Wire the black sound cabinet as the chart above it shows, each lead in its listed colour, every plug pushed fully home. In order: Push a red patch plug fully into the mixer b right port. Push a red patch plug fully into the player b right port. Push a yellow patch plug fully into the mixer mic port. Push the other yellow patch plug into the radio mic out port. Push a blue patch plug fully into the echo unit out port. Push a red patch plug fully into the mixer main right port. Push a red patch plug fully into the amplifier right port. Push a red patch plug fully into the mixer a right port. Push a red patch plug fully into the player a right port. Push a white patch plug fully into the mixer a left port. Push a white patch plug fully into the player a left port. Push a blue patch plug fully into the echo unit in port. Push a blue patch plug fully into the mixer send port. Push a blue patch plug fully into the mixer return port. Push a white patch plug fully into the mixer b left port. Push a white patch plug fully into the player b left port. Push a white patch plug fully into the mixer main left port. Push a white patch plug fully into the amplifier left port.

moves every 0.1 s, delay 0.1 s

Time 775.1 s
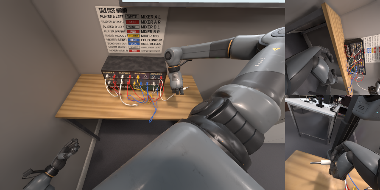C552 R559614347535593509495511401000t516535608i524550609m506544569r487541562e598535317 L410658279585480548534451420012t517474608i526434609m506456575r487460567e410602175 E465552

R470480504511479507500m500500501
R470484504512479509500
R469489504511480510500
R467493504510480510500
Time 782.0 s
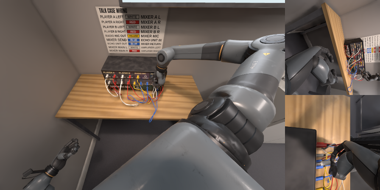C552 R523625375444576534554564446000t516536608i524551609m506545564r487542557e598542321 L410658280585480548534451420012t517474608i526434609m506456575r487460567e410602176 E465552

R500499511t502510495i499490494
R500500512t503511495i499489493
R501500513t503512494i499487492
hold
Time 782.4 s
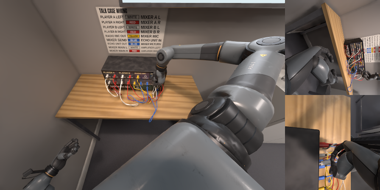C552 R523624377444575535554565446000t516536608i524551609m506545564r487542557e597543322 L410658280585480548534451420012t517474608i526434609m506456575r487460567e410602176 E465552

R500499508r500501499
R500500509
R500500509
R500500510
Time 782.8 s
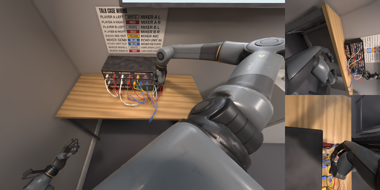C552 R523624378444576534554564446000t516537608i524551609m506545564r486543556e597544322 L410658280585480548534451420012t517474608i526434609m506456575r487460567e410602176 E465552

R500500511
R500500512501501500500
hold
R500500513
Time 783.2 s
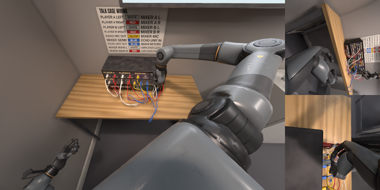C552 R523624379445576535554564445000t516537608i524551609m506545564r486543556e597545323 L410658280585480548534451419012t517474608i526434609m506456575r487460567e410602177 E465552

hold
R500500513501500500500
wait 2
R500502501t503509495i499489493r500499501
R500502498t502501499i500499497m500499505r500498504
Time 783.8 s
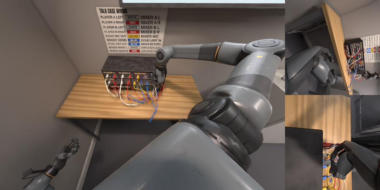C552 R523624379445576535554564445000t516537608i524551609m506545564r486543556e597545324 L410658280585480548534451420012t517474608i526434609m506456575r487460567e410602177 E465552

R500502498t502493500i501511499m500499508r500498506
R500500498t502490500i502515500m500501508r500497507
Rt502489500i502516501m500500506r500498507
R502499498i501512501m500500504r500500505
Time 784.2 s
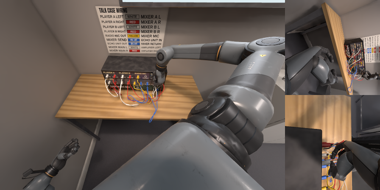C552 R523625377445576536554565446007t517530607i525562608m506545572r487540563e597543321 L411658280585480548534451420012t517474608i526434609m506456575r487460567e410602176 E465552

R508490495t500498500
R515480488500500499500
R517474473501500494500
R516471459502500490500i500499500
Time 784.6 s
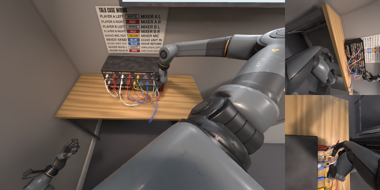C552 R528619373446576536555564446015t518526607i526571609m506544575r487540567e598536317 L410658279586480548534451420012t517474608i526434609m506456575r487460567e410602175 E465552

R519468457502499487500i500497500
R524467463501499485500i500496500
R528469474501500486500
R528473484501500488500i500498500
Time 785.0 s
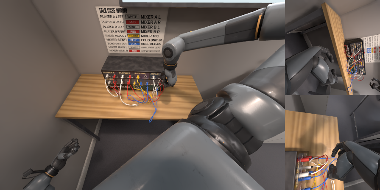C552 R538606357462584538567554448013t518526607i526568609m506544575r487540567e596513304 L411658280585480548533451420012t517474608i526434609m506456575r487460567e410602176 E465552

R524477491500500491500e499485476
R518482494500500493500e504496483
R511491497e504500491
R504498499
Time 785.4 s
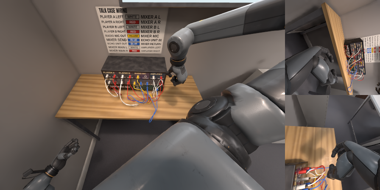C552 R547597353473588539573546449012t518526607i526566609m506544575r487540567e595505293 L410658280586480548534451420012t517474608i526434609m506456575r487460567e410602176 E465552

hold
hold
hold
hold
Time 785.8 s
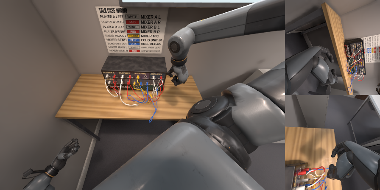C552 R547597353473588539573545449012t518526607i526566609m506544575r487540567e596505292 L411658279585480548534451420012t517474608i526434609m506456575r487460567e410602175 E465552

hold
hold
hold
hold
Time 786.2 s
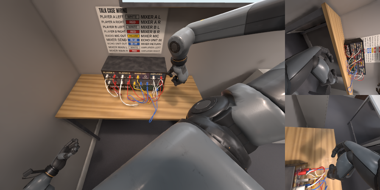C552 R547597353473588539573545449012t518526607i526566609m506544575r487540567e595505292 L410658280585480548534451420012t517474608i526434609m506456575r487460567e410602176 E465552

hold
hold
hold
hold
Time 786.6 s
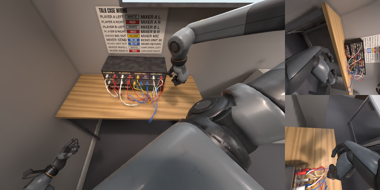C552 R547597353473588539573545449012t518526607i526566609m506544575r487540567e595505292 L411658280585480548534451420012t517474608i526434609m506456575r487460567e410602176 E465552

done
